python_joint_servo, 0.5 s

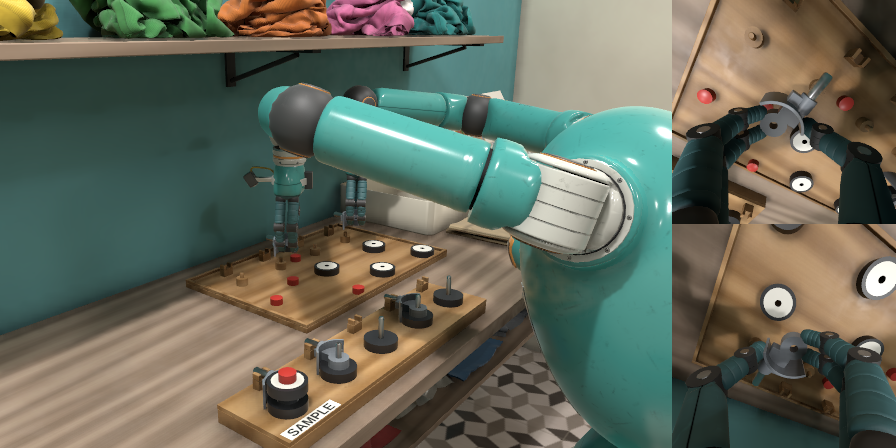R joints 108 60 -64 95 93 -97 -53, 544 -158 88, 1 0 -100, -39 92 0, 34, tips 0 -26 145, 12 25 146, -12 26 147. L joints 129 43 -93 76 -72 82 -8, 580 47 87, 1 0 -100, 40 -92 0, 33, tips 0 25 145, 12 -25 146, -12 -25 146. Torso joints 366. Base. Camera -27 983 468, 46 -84 -30, -88 -48 1
right.servo_j([1.893, 1.051, -1.121, 1.663, 1.625, -1.693, -0.926])
right.gripper.move(0.034)
right.move_thumb(0.000, -0.026, 0.145)
right.move_index(0.012, 0.025, 0.146)
right.move_middle(-0.012, 0.026, 0.147)
left.servo_j([2.260, 0.750, -1.618, 1.331, -1.258, 1.431, -0.140])
left.gripper.move(0.033)
left.move_thumb(0.000, 0.025, 0.145)
left.move_index(0.012, -0.025, 0.146)
left.move_middle(-0.012, -0.025, 0.146)
torso.move(0.366)
base.move(0.000, 0.000, 0.000)

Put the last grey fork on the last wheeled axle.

right.servo_j([1.956, 0.957, -1.100, 1.926, 1.696, -1.720, -0.549])
right.gripper.move(0.019)
right.move_thumb(0.000, -0.011, 0.141)
right.move_index(0.012, 0.014, 0.143)
right.move_middle(-0.012, 0.013, 0.144)
left.servo_j([2.313, 1.094, -1.626, 1.842, -1.253, 1.404, 0.025])
left.gripper.move(0.018)
left.move_thumb(0.000, 0.004, 0.138)
left.move_index(0.012, -0.008, 0.141)
left.move_middle(-0.012, -0.008, 0.141)
